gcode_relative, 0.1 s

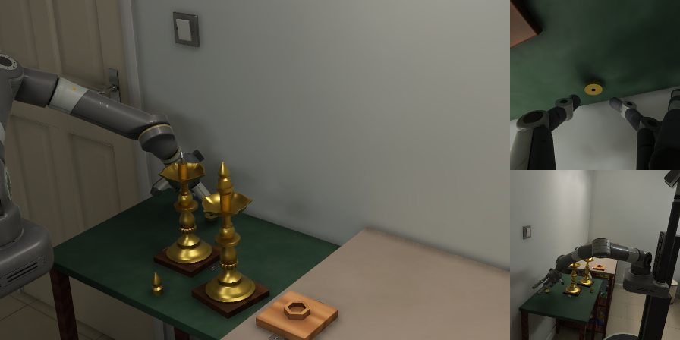R 739 37 61, 48 -14 -87, 37 93 6, 51, tips 0 -38 176, 30 125 157, 0 36 178, -30 124 157. Base. Camera -630 -1249 1002, 71 57 -41, 62 -79 -3

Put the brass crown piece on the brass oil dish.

G91 G1 X0.8 Y-1.1 Z-4.2 A0.0 B0.0 C0.0 S51.9
